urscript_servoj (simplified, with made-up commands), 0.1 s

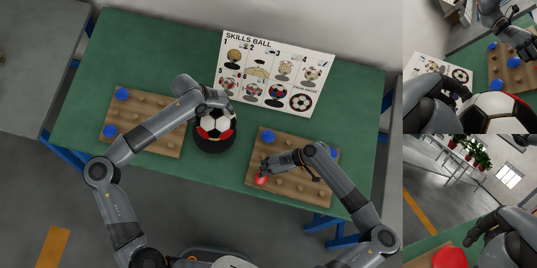R joints 47 63 -56 96 131 -65 -85, 491 -130 849, -7 32 -95, -28 91 32, 24, tips 17 19 123, 26 74 125, 6 44 75, -13 40 67. L joints 79 57 -65 89 108 -61 -28, 638 88 1026, 1 1 -100, -30 95 0, 66, tips 18 10 123, 29 -101 124, 6 -44 75, -13 -40 67. Torso joints 631. Base. Camera 103 66 2334, 32 5 -95, 14 -99 0
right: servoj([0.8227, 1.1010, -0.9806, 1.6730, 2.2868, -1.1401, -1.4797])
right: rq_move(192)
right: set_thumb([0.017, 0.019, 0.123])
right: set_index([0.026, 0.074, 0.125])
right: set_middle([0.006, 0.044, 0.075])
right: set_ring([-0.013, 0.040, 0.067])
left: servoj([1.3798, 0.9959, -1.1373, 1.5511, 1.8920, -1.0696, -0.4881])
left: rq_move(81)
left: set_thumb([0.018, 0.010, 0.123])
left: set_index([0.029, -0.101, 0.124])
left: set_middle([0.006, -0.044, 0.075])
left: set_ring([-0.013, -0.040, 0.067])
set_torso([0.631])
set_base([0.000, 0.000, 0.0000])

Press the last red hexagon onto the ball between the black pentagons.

right: servoj([0.8242, 1.0975, -0.9810, 1.6669, 2.2872, -1.1432, -1.4804])
right: set_thumb([0.017, 0.018, 0.123])
left: servoj([1.3702, 0.9099, -1.0832, 1.4041, 1.9834, -1.2090, -0.7658])
left: rq_move(122)
left: set_thumb([0.015, 0.001, 0.124])
left: set_index([0.028, -0.094, 0.126])
left: set_middle([0.006, -0.044, 0.074])
